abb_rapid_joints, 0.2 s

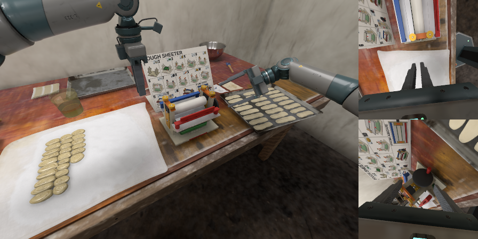R joints 89 47 -91 68 -34 68 -128, 734 -230 137, 7 84 -53, -67 -36 -65, 104. L joints 112 31 -91 94 -70 99 3, 600 139 240, 0 0 -100, -88 -47 0, 14. Torso joints 602. Base. Head 0 42. Camera 140 -1 513, 74 0 -67, 0 -100 0
T_ROB_R: MoveAbsJ [88.9,47.4,-91.0,67.6,-34.2,68.0,-128.2], vmax, fine, tool0;
T_ROB_R: g_MoveTo 103.6;
T_ROB_L: MoveAbsJ [111.7,30.6,-90.6,94.4,-70.4,98.6,3.3], vmax, fine, tool0;
T_ROB_L: g_MoveTo 14.1;
Set_torso [601.6];
Set_base [0.0,0.0,0.0];
Set_head [0.0,42.0];

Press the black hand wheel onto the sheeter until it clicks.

T_ROB_R: MoveAbsJ [93.8,47.2,-89.8,66.8,-34.6,71.8,-123.6], vmax, fine, tool0;
Set_base [0.0,0.1,0.0];
Set_head [-0.2,41.9];
